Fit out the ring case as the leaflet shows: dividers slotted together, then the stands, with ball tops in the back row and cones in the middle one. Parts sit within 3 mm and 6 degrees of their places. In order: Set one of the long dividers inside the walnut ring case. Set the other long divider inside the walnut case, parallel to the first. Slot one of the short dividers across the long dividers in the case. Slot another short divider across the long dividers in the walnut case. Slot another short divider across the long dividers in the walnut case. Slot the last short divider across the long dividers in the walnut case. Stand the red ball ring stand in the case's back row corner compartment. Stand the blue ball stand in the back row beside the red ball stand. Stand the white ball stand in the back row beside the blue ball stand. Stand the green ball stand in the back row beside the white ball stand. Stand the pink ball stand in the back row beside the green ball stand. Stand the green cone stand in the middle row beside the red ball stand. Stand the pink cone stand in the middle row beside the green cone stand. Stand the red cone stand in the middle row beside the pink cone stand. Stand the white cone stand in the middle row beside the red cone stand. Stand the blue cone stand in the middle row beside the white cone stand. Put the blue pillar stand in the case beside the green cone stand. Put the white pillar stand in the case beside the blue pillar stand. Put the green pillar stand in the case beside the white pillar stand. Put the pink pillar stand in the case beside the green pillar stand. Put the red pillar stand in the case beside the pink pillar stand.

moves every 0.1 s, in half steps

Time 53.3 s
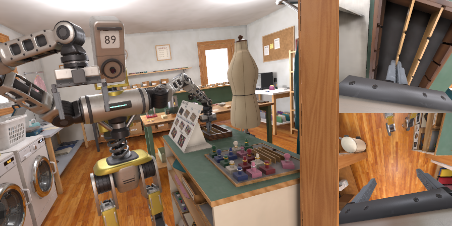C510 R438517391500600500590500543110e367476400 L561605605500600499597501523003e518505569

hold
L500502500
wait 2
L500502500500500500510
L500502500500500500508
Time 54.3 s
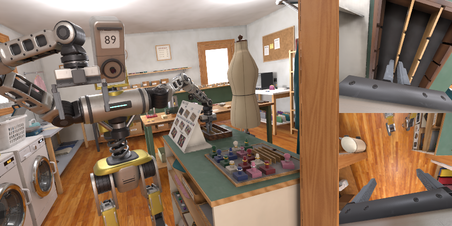C510 R438517391500600500590500543110e367476400 L561605605499600500597501523011e518506569

L500452500e488466496
L501426496e488446488
L505416483
L514432452
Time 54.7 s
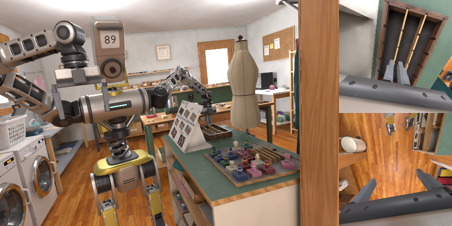C510 R437517391500600500590500543110e367476400 L562589602500600500597500523011e515495566

L525458421
L531480406498502500500
L530494401
L530500400
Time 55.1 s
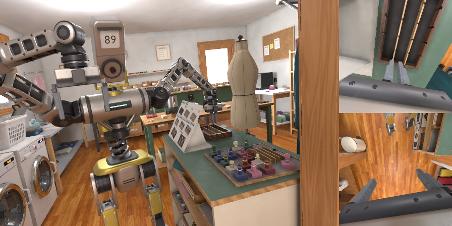C510 R438517391500600500590500543110e367476400 L568585581500600500598500522011e519483558

L530500400e526476464
L530500400e526480464
L532500402500502500500e529482460
L530500401e531486458
